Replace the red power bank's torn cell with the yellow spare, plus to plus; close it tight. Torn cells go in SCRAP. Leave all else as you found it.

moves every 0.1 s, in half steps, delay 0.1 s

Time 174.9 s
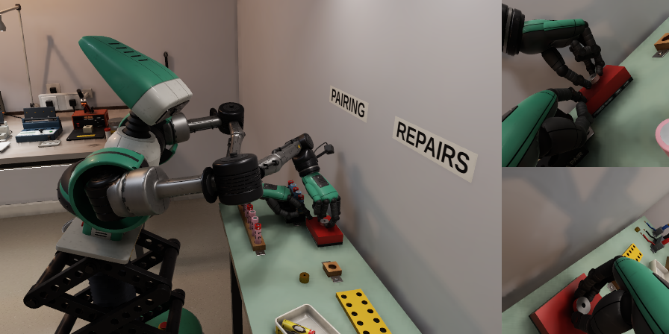C522 R550639485500600501560500420018t515529625i525559626m506564625r490543556l478542551e493582432 L527647498539592495409539511000t533422594i529391621m505460565r490462558l478463554e481592587

R501502498499408502500t499498500i500503500m500502500e477490419 Li499509503
R501500498499396502500t499496500i500504500m500504500 L498508499
R501500498499394502500t500495499i500508500m500505500r500500503l500499502
R500500500501394503500t501496499i499507500m500503500r500499504l501498505e464512420 Li499509503
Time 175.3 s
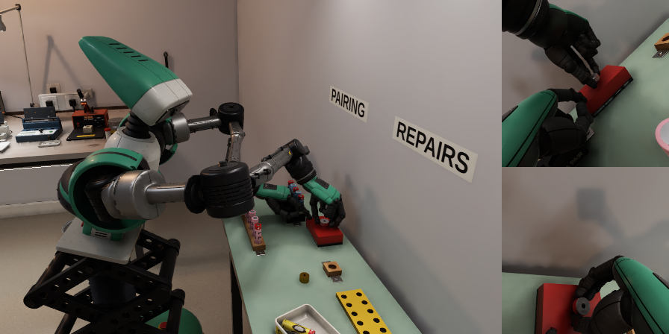C522 R550639485500600500597500477025t514525625i525563626m506567625r490543556l478542551e488580417 L527647498539592495409539511000t533422594i529391622m505460565r490462558l478463554e481592587

R500502500501394503500t501500500r500498507l500499504
R498500499501398503500r500499504
R498502499501404503500r500501503l500500502 Li499508502
R500500500501408503500r500500502
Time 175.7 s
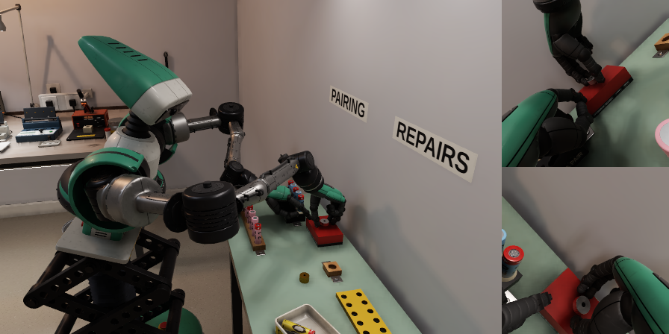C522 R549638485500600499586501551031t515524625i524569626m506569625r490541562l478540556e482584403 L527647498539592495409539511000t533422594i529391622m505460565r490462558l478463554e481592587

R502500501503410503500r500500502
R502498501503408503500l500500502
R500498500502400501500r500500502
R498498499502394501500 Li499508503
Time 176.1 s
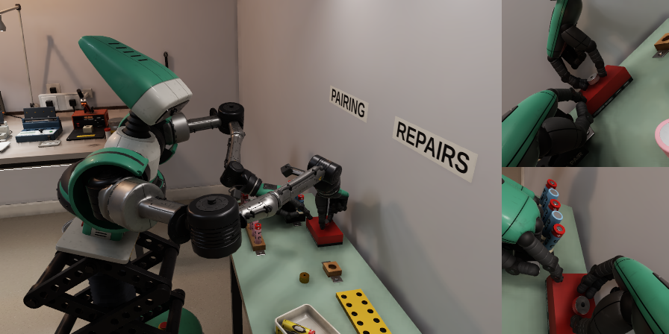C522 R550638485500600499534501594030t515524625i524569626m506569625r490541564l478540558e483592403 L527647498539592495409539511000t533422594i528391621m505460565r490462558l478463554e481592587

R499498497501394503500r500499501
R498498499502410501500l501499501
R497500501500450500500
Li500508502
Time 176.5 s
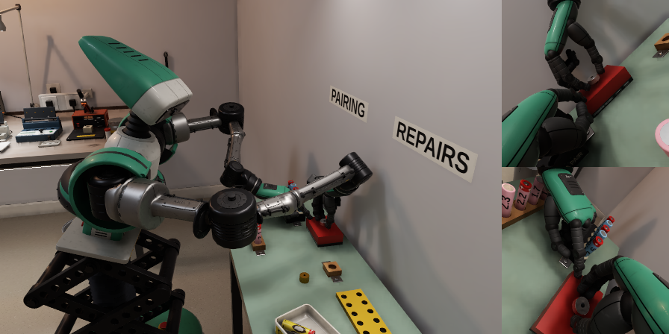C522 R550638485500600501466499594030t515524625i524569626m506569625r490540566l478539559e491597418 L527647498539592495409539511000t533422594i529390622m505460565r490462558l478463554e481592587

hold
hold
Rt500506500i500495500m500495500
R502500501i500494500 Li499507503
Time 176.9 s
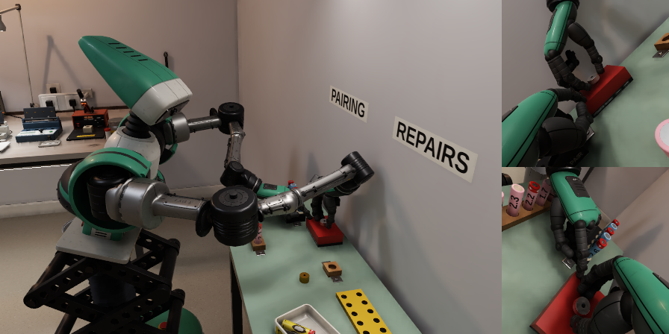C522 R549638484500600500464500593030t515524625i524569626m506569625r490540566l479539560e491597420 L527647498539592495409539511000t533422594i529391621m505460565r490462558l478463554e481592587

R503500499500502500500t500506500i500494500m500495500 Li499507503
Rt500501500i500494500m500495500
R500500500500504500500i500494500m500495500
R500502500500506500500t500505499i500498499m500499499
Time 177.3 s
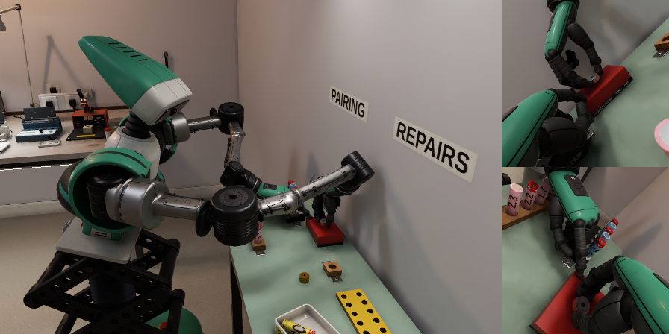C522 R550638484500600500465500594020t515528625i524562626m506563626r490540566l479539560e491597420 L527647498539592495409539511000t533422594i529390622m505460565r490462558l478463554e481592587

R500502500500508500500t501512497i499497498m500498498r500500499l500500499
R501502498500518500500t502517495i499496498m500496497r500500497l501500497
R502502501500550500500t502517495i499494498m499494498
R501502503498580499500i499493498r500500497e469490429 Li500507502
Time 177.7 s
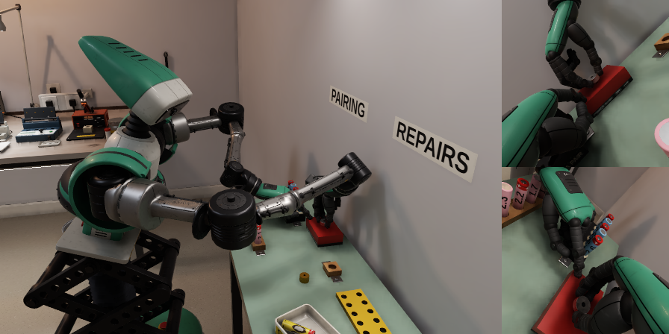C522 R550638484500600500478500597017t514530624i524562625m507563625r490540564l479539558e490597417 L527647498539592495409539511000t533422594i529390622m505460565r490462558l478463554e481592587

R501504503499594497500t502515496r500500497l501500497
R501504503501598498500m500494498
R504504502501594498500r500500497e473468461 Li500508502
R504504502501592498500r500500497l500500498
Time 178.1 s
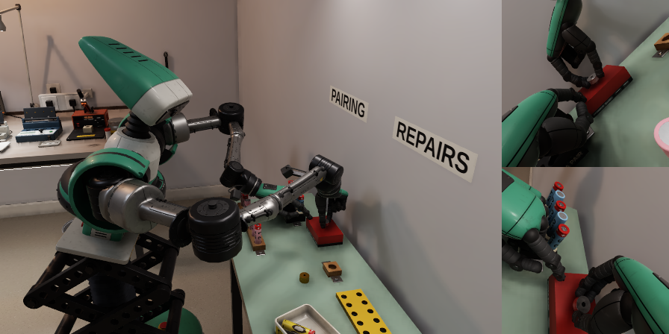C522 R549638485500600499545500589017t515530624i524561625m506562625r490540561l480539555e483594403 L527647498539592495409539511000t533422594i529390621m505460565r490462558l478463554e481592587

R504504502501592498500
R504504500501594498500
R504504500499596497500m500495498r500501498l500501499e516474530
R506504500499598497500 Li499508503
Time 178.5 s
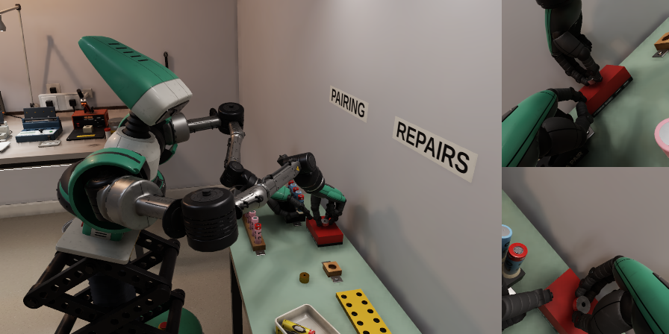C522 R549638485500600501591500541017t515530624i524561625m506562625r491540558l479539553e481587401 L527647498539592495409539511000t533422594i529390621m505460565r490462558l478463554e481592587

R504502500499598497500e531480561
R504502500498598499500r499501499l500501499
R504502500498598499500
R503502499498600499500e530494588
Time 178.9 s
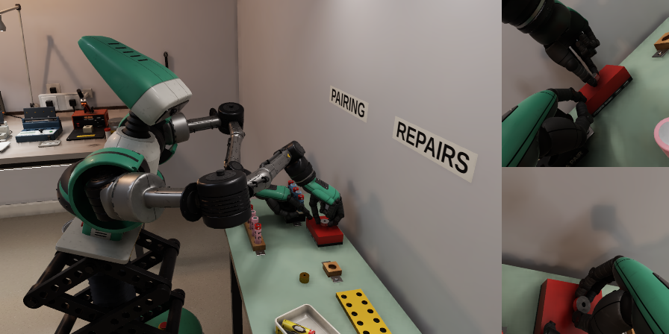C522 R550639486500600502595500470017t514530624i524561625m506562625r490541557l479541552e487583413 L527647498539592495409539511000t533422594i529390621m505460565r490462558l478463554e481592587

R503502499498600499500t503515495r500502499l500501499
R503502499496598500500e519496595
R500502500497568501500e510490569
R500500500497530501500
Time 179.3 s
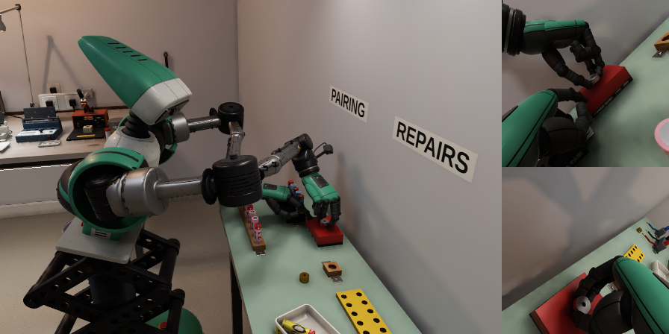C522 R550639485500600501553500415016t514531624i524561625m506563625r490543556l478542551e493582431 L527647498539592495409539511000t533422594i529390621m505460565r490462558l478463554e481592587

R501500498
hold
Rt503513497
R501500498500496500500t501506499i499497499m500497499
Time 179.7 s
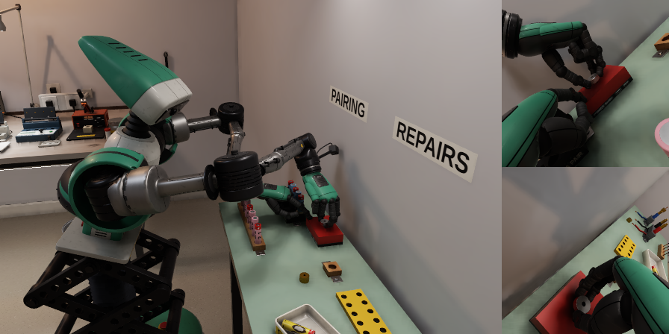C522 R550639485500600500547500412016t514531624i524561625m506563625r490543556l478542551e493582435 L527647498539592495409539511000t533422594i529390621m505460565r490462558l478463554e481592587

R503500499500490500500t499500500i500501500m500501500
R503500499500478500500t500499500
R503500499500464500500t500499500i500502500m500502500
R501500498499438502500t500499500i500503500m500502500
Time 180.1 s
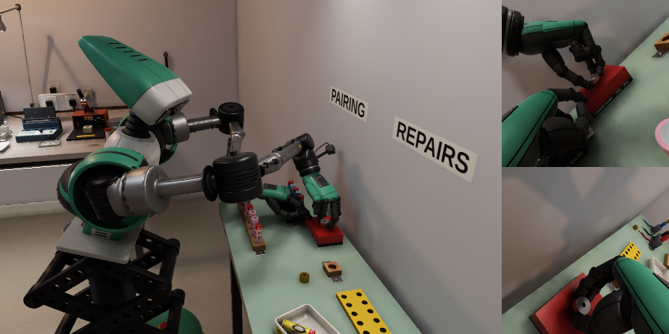C522 R550639485500600500558500418020t514528624i524562625m506564625r490543556l478542551e493581433 L527647498539592495409539511000t533422594i529390621m505460565r490462558l478463554e481592587

R500500500499412502500t500497499i500504500m500504500e480488424
R500500500499398502500t500496499i500505500m500504500r500498504l500498504
R500500500501394503500t500496499i500504500r500499504l500499503e468506411
R500502500501394503500t500497500r500498507l501498506
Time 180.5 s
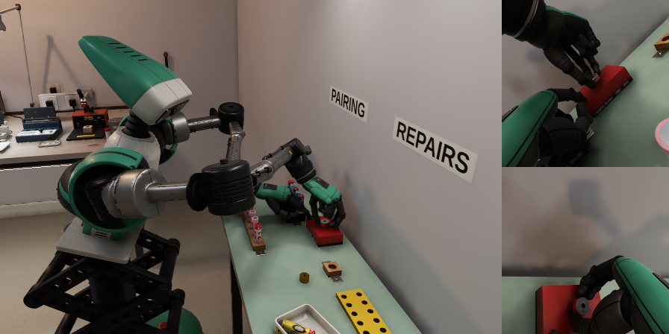C522 R550639485500600499596500471028t515525624i524567625m506568625r490542558l478541553e489580418 L527647498539592495409539511000t533422594i529390621m505460565r490462558l478463554e481592587

R500502500501394503500t500500501m500501500l500500503e466516430
R498502499501398503500r500500504l500500503
R498500499502406501500r500500502l500500502 Li500508503
R500500500502410501500r500500502
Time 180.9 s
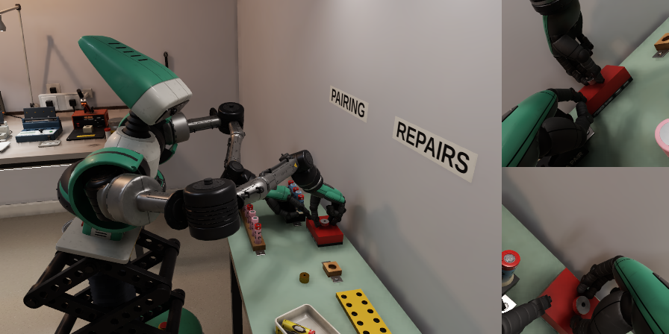C522 R550639485500600499589501546030t515524625i524569625m506569625r490541564l478540557e482583404 L527647498539592495409539511000t533422594i529390621m505460565r490462558l478463554e481592587

R500500500501410503500
R500500500501410503500r500500502l501500501
R500498500503404503500
R500498500501396503500
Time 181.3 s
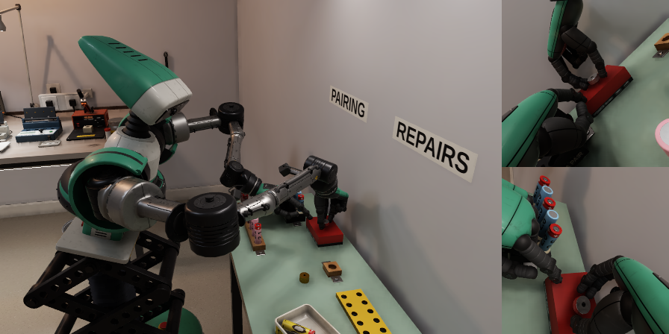C522 R550638485500600499541501591030t515524625i524569625m506569625r490540566l479540559e482590402 L527647498539592495409539511000t533422594i529390622m505460565r490462558l478463554e481592587

R500498500502394501500l500499501
R500498500502398501500
R498498499502432501500 Li499508502
hold
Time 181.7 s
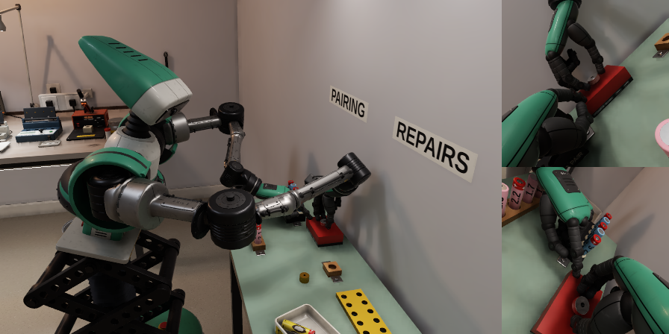C522 R550638485500600501469499595030t515524625i524569625m506569625r490541566l479539560e490596417 L527647498539592495409539511000t533422594i529390622m505460565r490462558l478463554e481592587

R501500498497496501500
hold
hold
R500502500t500503500i500498500m500498500
